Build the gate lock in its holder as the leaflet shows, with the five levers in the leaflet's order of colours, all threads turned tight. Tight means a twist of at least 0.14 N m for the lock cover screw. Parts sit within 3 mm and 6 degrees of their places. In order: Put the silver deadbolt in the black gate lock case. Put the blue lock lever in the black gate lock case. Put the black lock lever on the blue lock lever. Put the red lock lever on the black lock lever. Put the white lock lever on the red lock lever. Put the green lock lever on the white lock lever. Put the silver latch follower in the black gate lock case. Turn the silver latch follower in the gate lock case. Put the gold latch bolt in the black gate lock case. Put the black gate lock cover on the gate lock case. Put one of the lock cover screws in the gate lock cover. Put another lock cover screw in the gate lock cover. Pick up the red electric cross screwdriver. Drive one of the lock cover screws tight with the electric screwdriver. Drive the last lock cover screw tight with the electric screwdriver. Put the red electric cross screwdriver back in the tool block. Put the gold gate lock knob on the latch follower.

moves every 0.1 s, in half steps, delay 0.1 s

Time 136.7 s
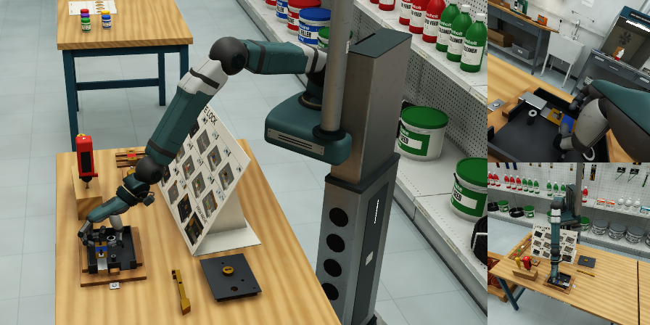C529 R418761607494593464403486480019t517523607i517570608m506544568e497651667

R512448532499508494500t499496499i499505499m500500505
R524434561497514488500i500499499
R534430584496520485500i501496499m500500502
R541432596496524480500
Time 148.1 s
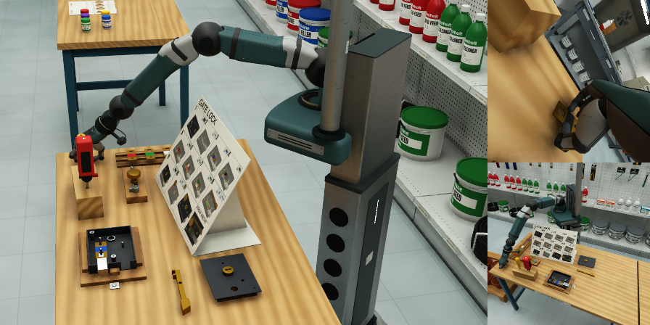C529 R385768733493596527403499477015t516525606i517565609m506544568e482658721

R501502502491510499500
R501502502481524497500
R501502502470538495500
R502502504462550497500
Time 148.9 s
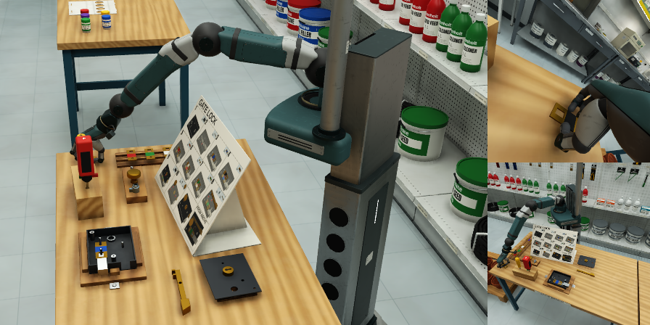C529 R386768732497600493403499524015t516525606i517565609m506544568e482659723

R503502501469542513500
R503502501477530512500
R500502500488516507500
R500500500
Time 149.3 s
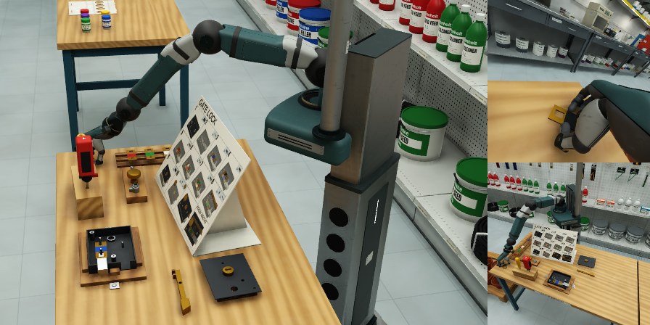C529 R386768731482595473415499553015t516525606i517565609m506544568e483658724

hold
R500500500500500500500
hold
R500498500
R500494500
R500490500
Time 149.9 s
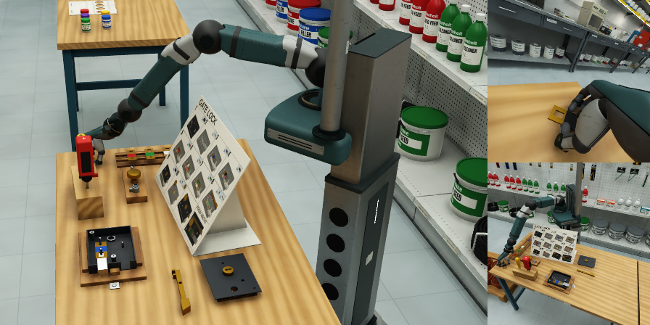C529 R385768731481594471416499555015t516525606i517565609m506544568e483658724

R500488500
R500488500
R500490500t500501500i501496498
R500494500
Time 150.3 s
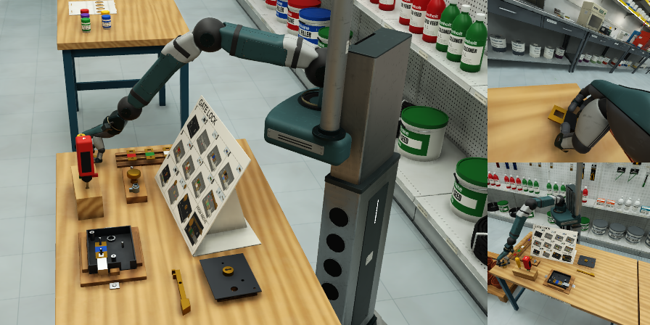C529 R386766731481594471416500555015t516525606i517565609m506544568e483656724

hold
hold
R500482500
R500460496
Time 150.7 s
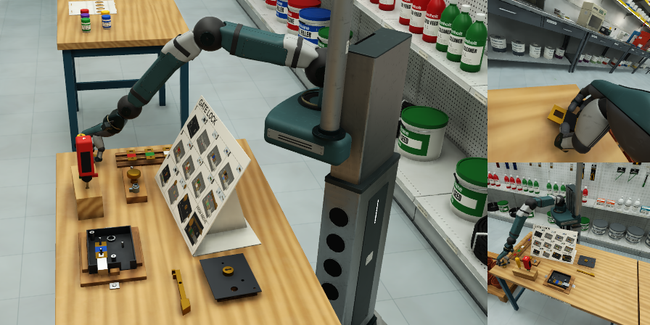C529 R385766731481594471416500555015t516525607i518565608m506544568e483655724

R500430478500496500500
R496404460500494500500
R496388450499492498500
R497384447499492498500
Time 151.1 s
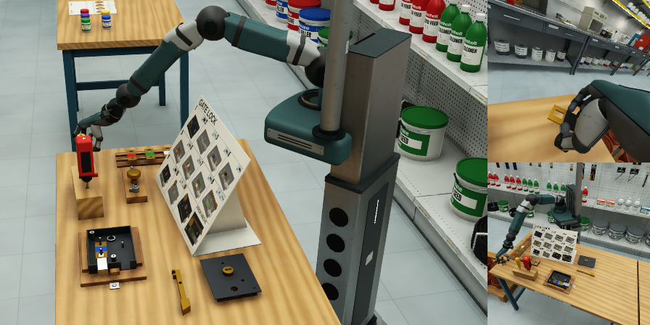C529 R385752727481594471415499553015t516525607i518565608m506544568e486645722

R498382444500492500500
R497382442500492500500
R499382442500490500500t501502499i501495498
R499384442500490500500m500500499
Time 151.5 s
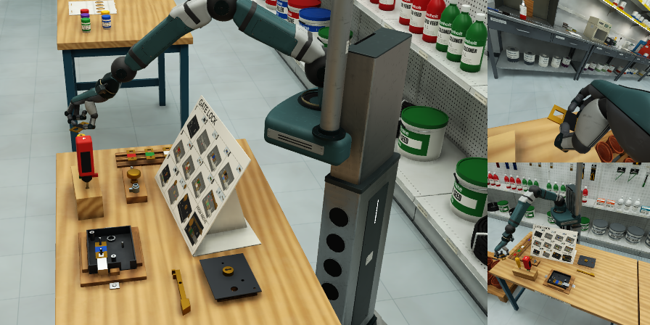C529 R385727716483594469412499548015t516525607i518565608m506544568e493629716

R501388432500490500500t500503498m500500498
R504398422500488500500
R507414404500486500500m500500498
R509432389500484500500
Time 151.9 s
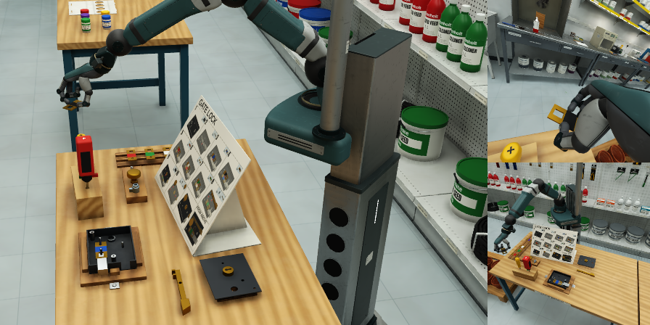C529 R385704702485594468409499541014t517525608i518565608m507544566e501618711

R515454378500482500500
R519468372498480501500
R525484370498480501500
R532494371498480501500
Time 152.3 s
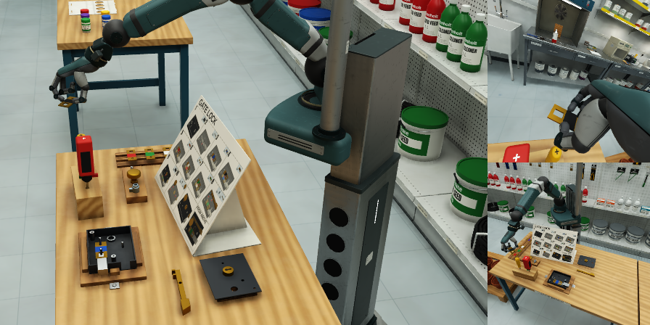C529 R388693677489594466404499528014t517525607i518565609m507544565e505615702

R536506371498478501500
R540516374499478503500
R544532379498480501500
R547546386498482501500
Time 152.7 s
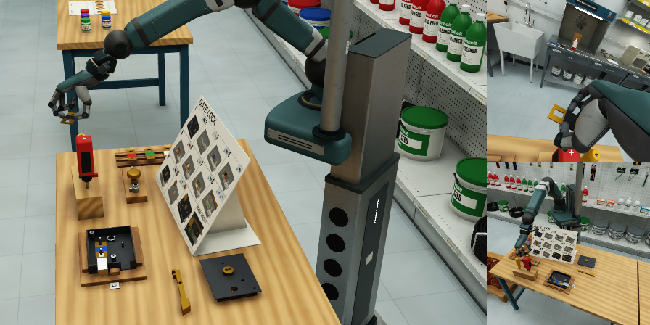C529 R395693651493593465401498513014t517525607i518565609m507544565e507615693

R547564397498482501500
R544580409500484500500t499502498i500496498
R539598423500486500500
R534606433498488501500t499501498m500500501
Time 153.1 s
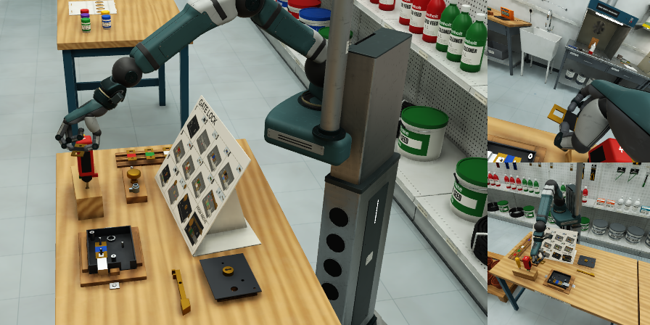C529 R405706629498593464400498500014t517525607i518565609m507544565e506619684

R535610439498490501500
R537610443498490501500t500502499
R536610446498490501500i501495498
R534604448498490501500i501494497m500500499
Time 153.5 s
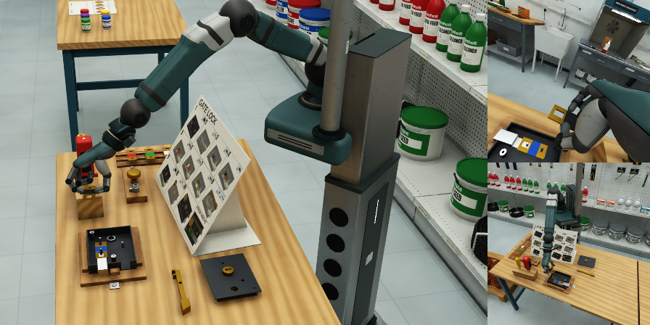C529 R412730616500593464400497492015t517525607i517565608m507544566e502630675

R527586462
R518564475500496500500i501495498
R508540488
R503522497t499501498i501496498
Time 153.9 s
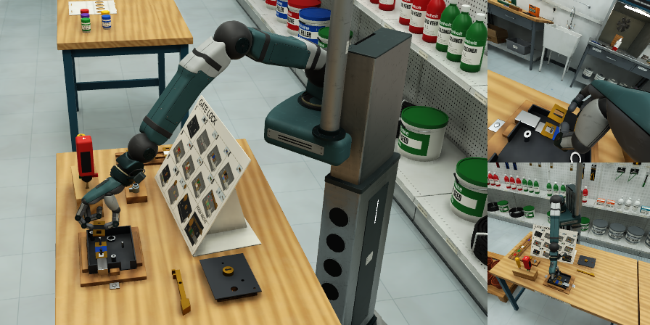C529 R418749607502593463401497487014t517525608i517565608m507544565e499642669

R500508500m500500501
Rm500500502
hold
Rm500500502
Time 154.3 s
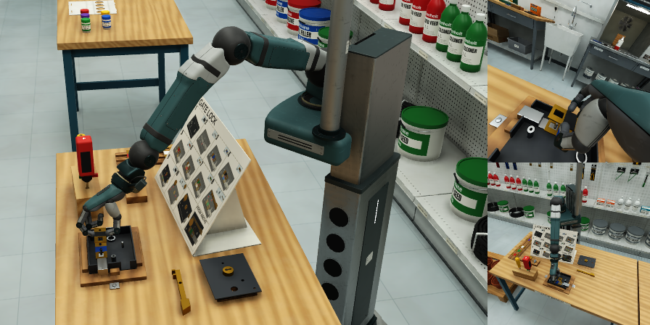C529 R418752607502593463401497486015t517525607i518565608m507544566e498644668

R501502502498500501500
R501510502496500506500
R501520502494498511500
R501522502496498510500
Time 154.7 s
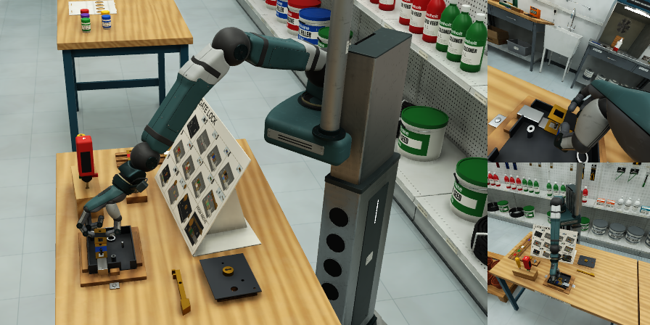C529 R418753607499592462401494487015t517525607i518565608m506544568e498645668

R501520502497500508500
R501512502
R503506501
R500502500500500500500
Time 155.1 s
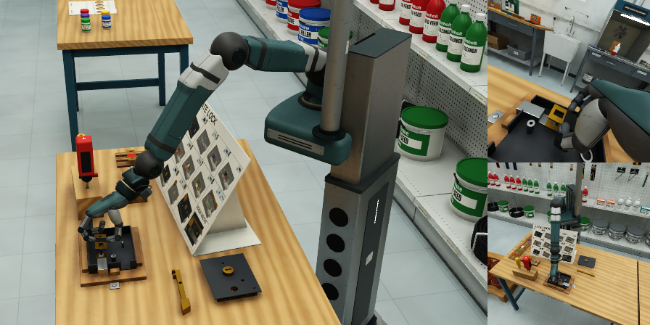C529 R418757607495591460402489486015t517525607i518565608m506544568e497647667

R500502500
R500502500
R499502498
hold
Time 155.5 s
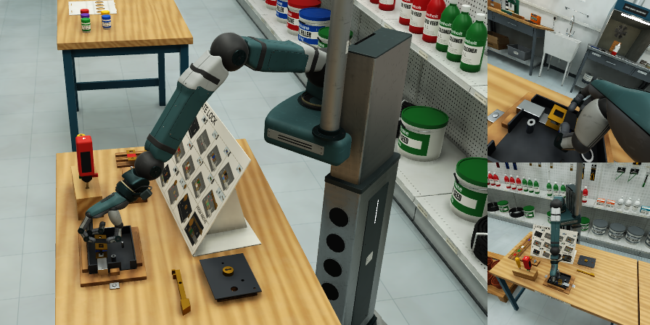C529 R418757607496591460402489486015t517525607i518565608m506544568e497648667

R502502499
hold
R501502502
R499506503
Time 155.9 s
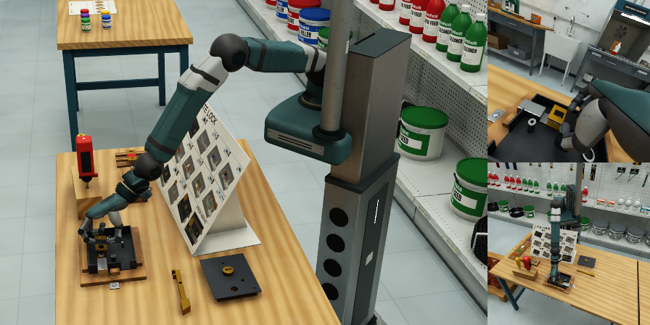C529 R418758607496591460402489486015t516525607i518565608m506544568e497648667

R501510502
R501510502
R500510500
hold
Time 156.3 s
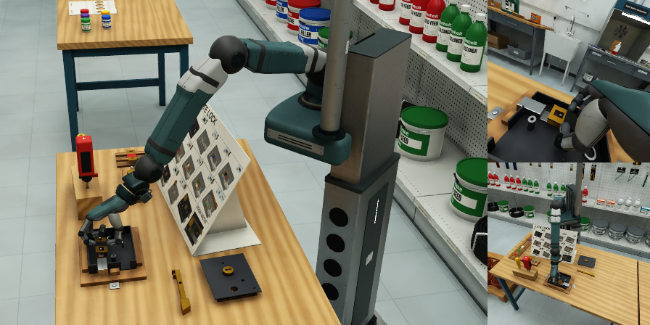C529 R418760607496591460402489486015t516525607i518565608m506544568e497650667

R500502500
hold
hold
Ri500497499
Rt500501500i500499500
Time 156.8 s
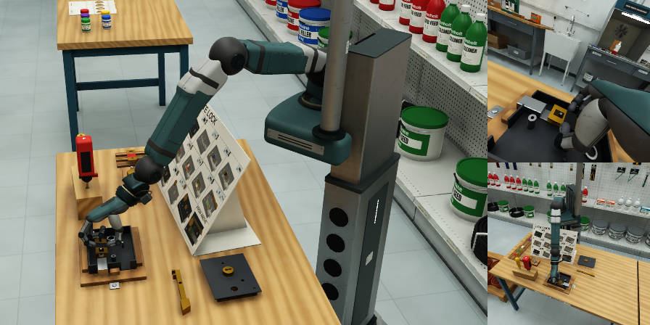C529 R418761607496591460402489486015t516525607i518565608m506544568e497651667

Rt500499500i500501500
Rt500496500i500503500
Ri500504500
Rt500498500
